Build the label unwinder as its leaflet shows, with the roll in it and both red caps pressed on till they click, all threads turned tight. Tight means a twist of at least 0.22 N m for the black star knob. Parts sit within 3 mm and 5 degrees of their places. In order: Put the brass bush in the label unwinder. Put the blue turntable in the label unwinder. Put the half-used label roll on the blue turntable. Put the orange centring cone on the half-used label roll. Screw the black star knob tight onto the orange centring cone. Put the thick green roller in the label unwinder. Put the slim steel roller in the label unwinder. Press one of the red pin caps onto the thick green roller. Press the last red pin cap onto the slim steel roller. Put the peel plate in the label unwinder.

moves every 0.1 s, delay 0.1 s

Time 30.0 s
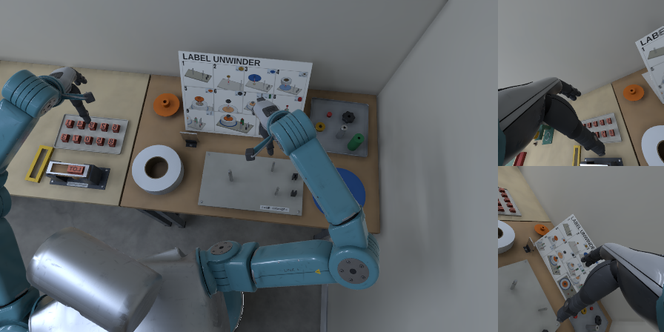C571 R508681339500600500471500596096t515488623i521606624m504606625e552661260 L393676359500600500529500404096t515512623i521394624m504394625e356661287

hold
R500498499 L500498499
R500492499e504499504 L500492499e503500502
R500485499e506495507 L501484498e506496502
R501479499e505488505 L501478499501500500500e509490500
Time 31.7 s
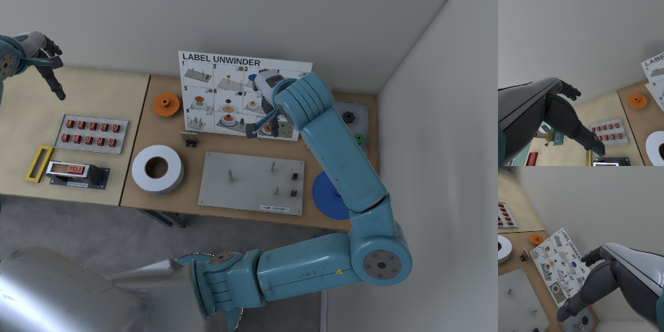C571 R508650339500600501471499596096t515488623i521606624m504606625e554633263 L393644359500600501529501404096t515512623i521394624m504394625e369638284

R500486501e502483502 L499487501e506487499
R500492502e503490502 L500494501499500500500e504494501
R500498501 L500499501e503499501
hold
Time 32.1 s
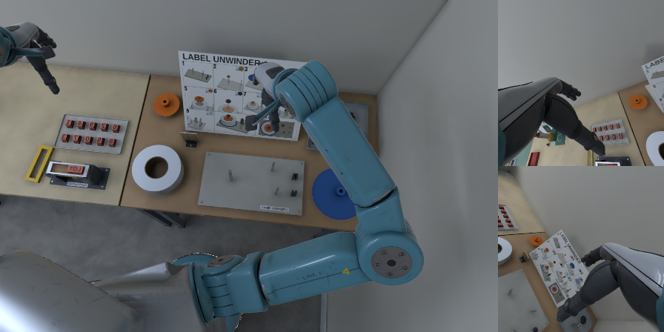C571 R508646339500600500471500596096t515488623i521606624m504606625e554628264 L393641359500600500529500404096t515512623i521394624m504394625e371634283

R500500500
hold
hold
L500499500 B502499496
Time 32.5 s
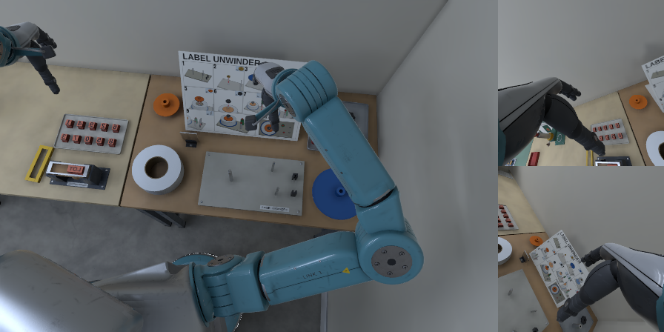C571 R508646339500600500471500596096t515488623i521606624m504606625e554629264 L393641359500600500529500404096t515512623i521394624m504394625e371635284

B508494484
B516488468
B524482454
B530478443
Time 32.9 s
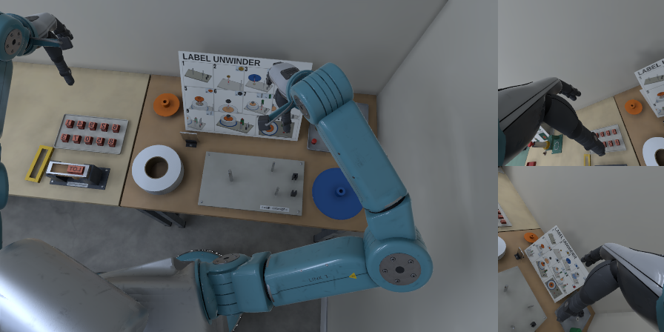C571 R521646339500600500480500598096t515488623i521606624m504606625e561629260 L408641369500600500520500402096t515512623i521394624m504394625e380635296

B533475436
B534474433
B532475436
B528478443
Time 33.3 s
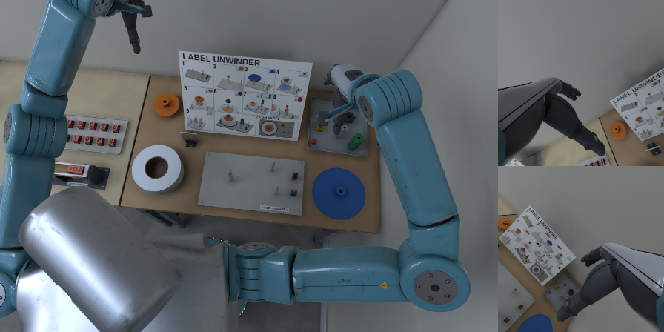C571 R547646338500600500497500600096t515488623i521606624m504606625e571629254 L441641387500600499503499400096t515512623i521394624m504394625e397635317

B523483454
B516489468
B507495485
hold
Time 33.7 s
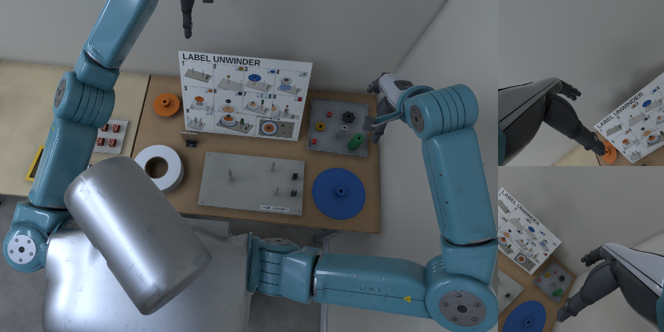C571 R566646334500600500510500600096t515488623i521606624m504606625e579629246 L467641396500600499490499400096t515512623i521394624m504394625e417634333

hold
hold
hold
hold
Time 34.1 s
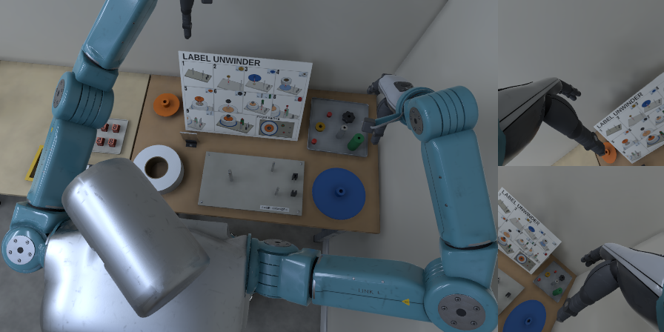C571 R565646333500600500510500600096t515488623i521606624m504606625e579629245 L466641395500600500490500400096t515512623i521394624m504394625e417635334

hold
hold
hold
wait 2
Ri499500500m500490500
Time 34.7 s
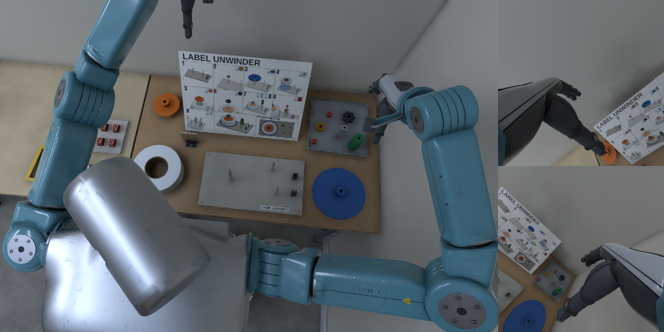C571 R566646333500600500510500600096t515488623i521606624m504606625e579629246 L466641395500600500490500400096t515512623i521394624m504394625e418635334

Ri497500500m500466493
Ri495500500m501445471
Ri495500500m502450457
Rm502472461
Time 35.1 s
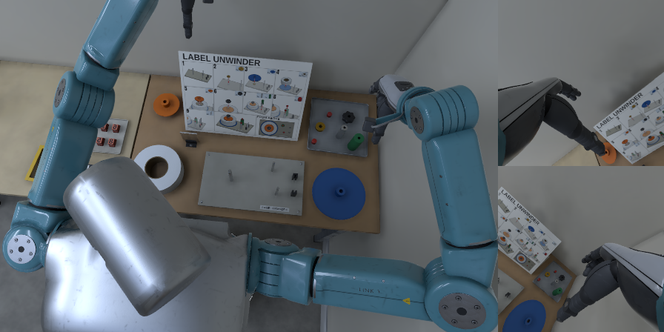C571 R566646333500600500510500600076t515488623i517605624m505552600e579629246 L466641395500600500490500400096t515512623i521394624m504394625e418635334

hold
Rm500498492
Rm500499494
hold
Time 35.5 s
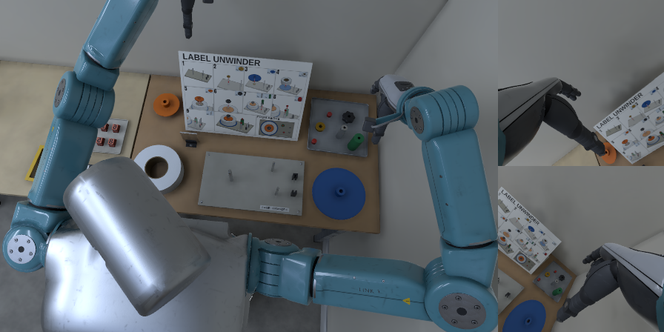C571 R565646333500600500510500600072t515488623i515605624m506544577e579629246 L466641395500600500490500400096t515512623i521394624m504394625e418635334

hold
R501509501500502500500m500500499
R502521501500504500500
R503535499500507500500
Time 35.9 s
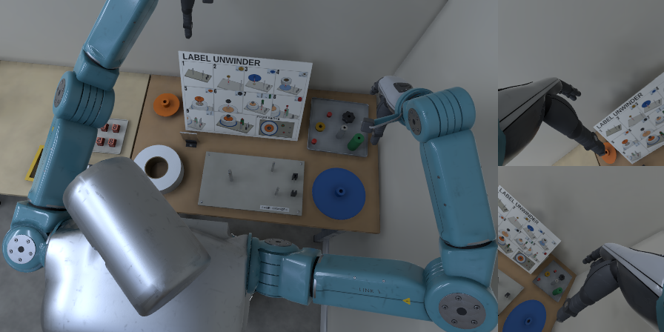C571 R566649333500600500512500599072t515488623i515605624m506543574e580629245 L466641395500600500490500400096t515512623i521394624m504394625e418635334

R503545498500509500500
R502551498500510500500e510533497
R502552499500510500500e504519492
R501552498500510500500
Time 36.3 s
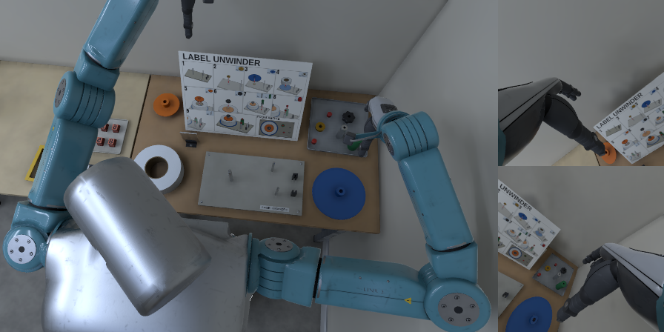C571 R567668333500600500525500597072t515488623i515605624m506543574e584642244 L466641395500600500490500400096t515512623i521394624m504394625e418635334

R501552497500511500500
R501552498500511500500
R502552499499510500500
R502552499499510500500
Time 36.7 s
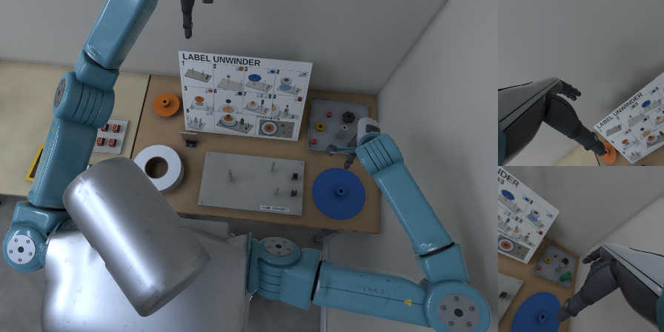C571 R567690332500600500540500592072t515488623i515605624m506543574e584643240 L466641395500600500490500400096t515512623i521394624m504394625e418635334

R501552499500510500500
R500552499501510499500
R500552499500510499500
R501552499500511500500
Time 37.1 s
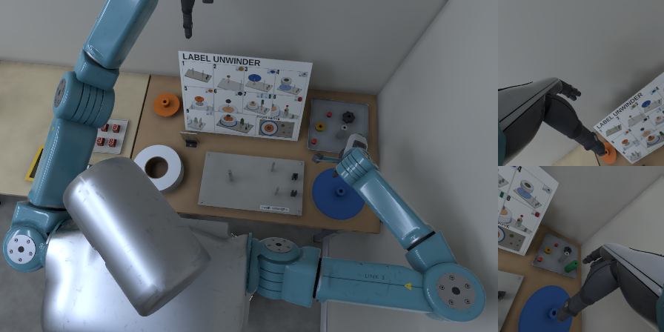C571 R568712332500600500553500585072t515488623i515605624m506543574e585647245 L466641395500600500490500400096t515512623i521394624m504394625e418635334

R501549500500510500500
R500539500500508500500
R500527500500506500500
R500514500
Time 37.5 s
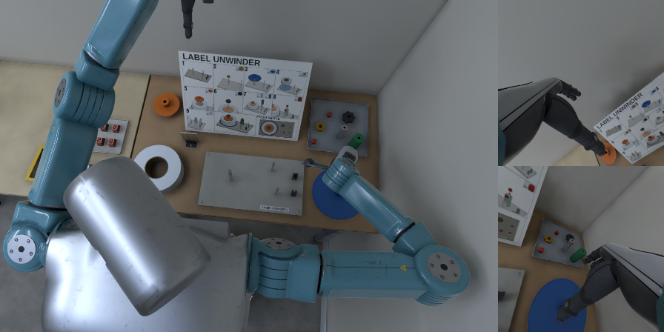C571 R568731332499600500564501577072t515488623i515605624m506543574e588658252 L466641395500600500490500400096t515512623i521394624m504394625e418635334

R500505500
hold
hold
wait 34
R499501501i500498501 L499501501m500501500
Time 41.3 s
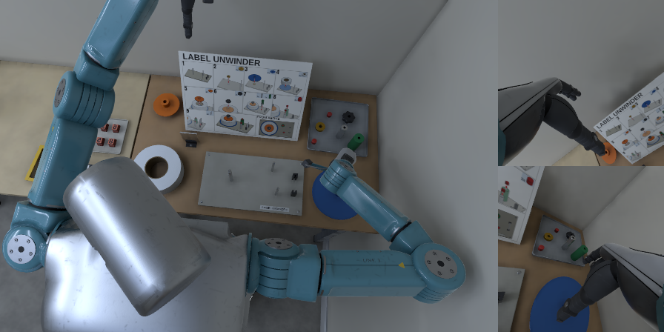C571 R568733332500600500565501576072t515488623i515605624m506543574e588660253 L466641395500600500490500400096t515512623i521394624m504394625e418635334

R497503509502499501500t500506502i500489502 L496508506499503500500t500494501i500506501m500506500
R494506521503497503500t500511501i500483501 L492518510499506500500t500489501i500511501m500512500e484510510
R491510535504495505500t500511501i500486501 L486532511498510500500t500489501i500512501m500512500e470521517
R489514545505494507500t500512500i500490500 L480542508497514501500t500488500i500512500m500512500e461533519
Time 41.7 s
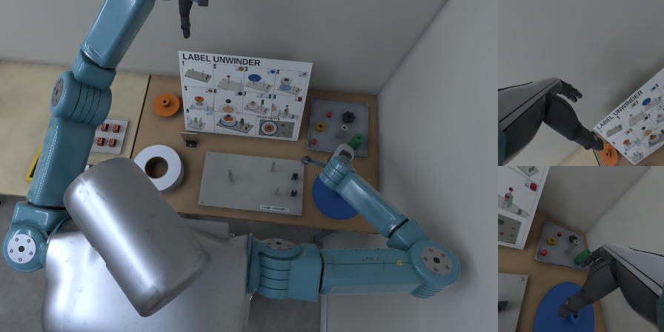C571 R566736340495600503562500579054t515497625i515590625m506543574e588668257 L463648398500600498482498402083t515502624i521405626m504404625e411639338

R489515550506494508500t500511500i500490500 L477547499497515501500t500488500i500511500m500511500e454538517
R492514551507494508500t500512500i500496500 L477546488497515501500i500505500m500503500e451536512
R496514552507494508500t500511500i500496500 L479544478496515501500t500498500i500501500m500501500e451530506
R500515552506494508500t500502500i500496500 L480542472496515501500t500498500i500501500m500501500e453528501
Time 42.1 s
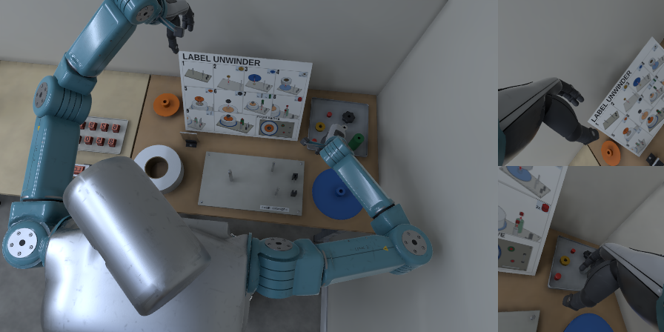C571 R562741359484598510555501583039t515509625i515582626m506543574e585680265 L454665396497600495463495407064t515492624i521414626m504412625e396651343

R506516551506493508500t500511499i501484498m500500498 L482540468496515501500t500487499i500509499m500506499e460530498
R512519547506493508500t500502500i500498500m500501500 L483539466496516501500t500499500i500501500m500502500
R515524534505495507500t500509499i500493499m500500499 L485537464496516502500t500496500i500503500m500503500
R513527519505496506500t500498500i499507500m500500501 L486536463496515502500t500506500i500497500m500500501
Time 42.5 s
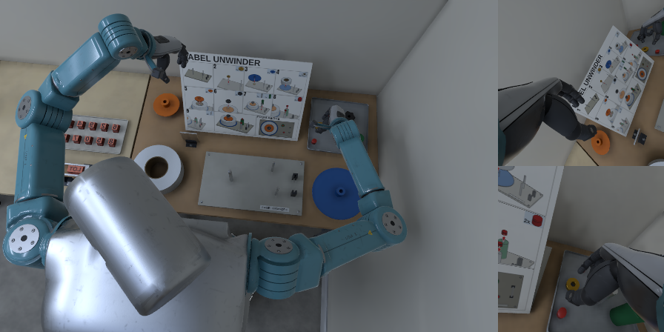C571 R564749380471595514547501589028t515516624i516574625m506544573e579691278 L447683382494599492443490418055t515486624i521418625m504415625e378664342

R509521507 L487535462497515502500
R504513501 L488536462497515502500
R501506499500500500500 L489537463497515502500
Rt500499500 L490538464497515503500
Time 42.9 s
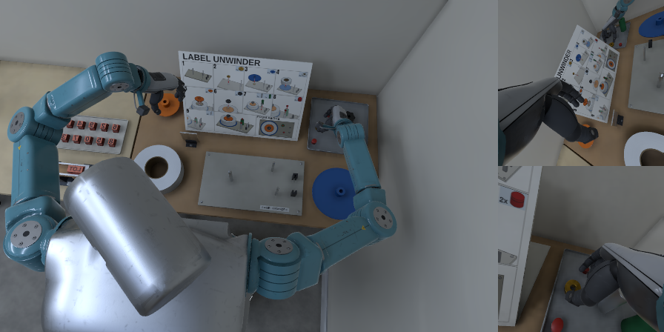C571 R567756383467593517544500590031t515515624i515579625m506543574e575695282 L441698366489599490427485433060t515490624i521416625m504416626e366676338

L491540465497515503500
L492542467497515503500
R500500500 L493544470498515503500
L494546473498516503500
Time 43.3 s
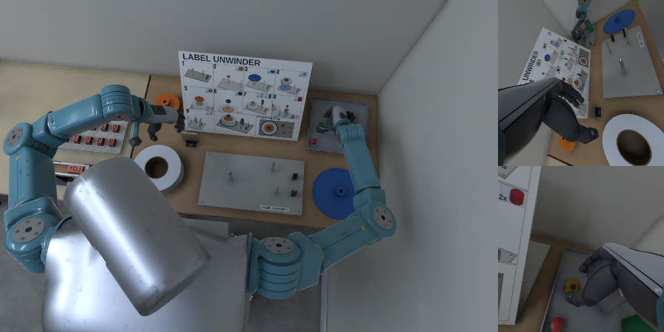C571 R567757383467593517544500590032t515515624i515579625m506543574e575696282 L437715351482598490415480451060t515491624i521416625m504416626e359686331

L495549478498515503500
L497549483499515502500
L498544489499513502500
L499536494499510502500
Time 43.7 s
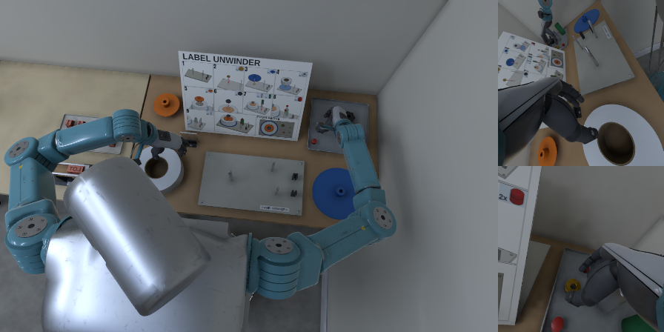C571 R567757383467593517544500590032t515515624i515579625m506543574e575696282 L435738342476597493407475474060t515491624i521416625m504416626e355696324

L500523497500506501500
L500511499
L500504500
L500502500
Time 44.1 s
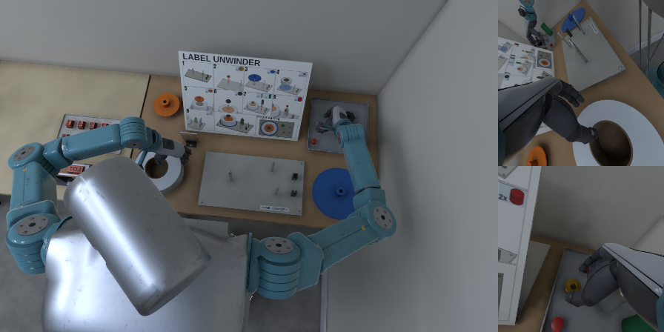C571 R567757383467593517544500590032t515515624i515579625m506543574e575696282 L435745341475597495406474479060t515491624i521416625m504416626e355699322

hold
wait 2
R500501500
R500504500
R500506500
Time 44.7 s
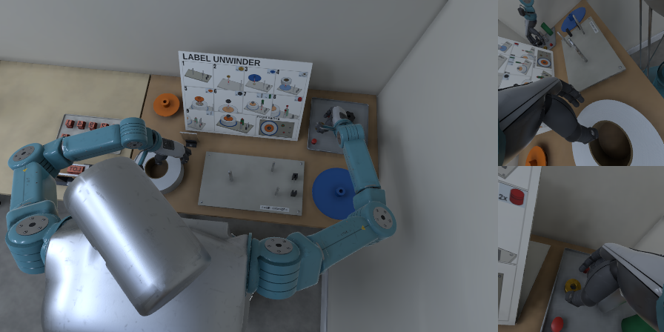C571 R567757383467593517544500590032t515515624i515579625m506543574e575696282 L435745341475597495406474479060t515491624i521416625m504416626e355699322

R500506499
R500506499
R500506500
R499506500501500501500
